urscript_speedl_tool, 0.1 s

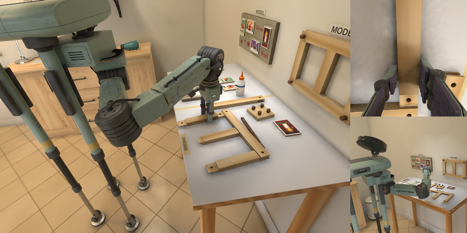R 92 455 633, -2 100 7, -24 -8 97, 31. Base. Camera 478, -6 58 81, 99 10 0

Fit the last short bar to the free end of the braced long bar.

speedl(in_tool([-0.049, -0.001, 0.000, 0.00, 0.00, 0.00]), a=5)
rq_move(253)
set_base([0.000, 0.000, 0.00])
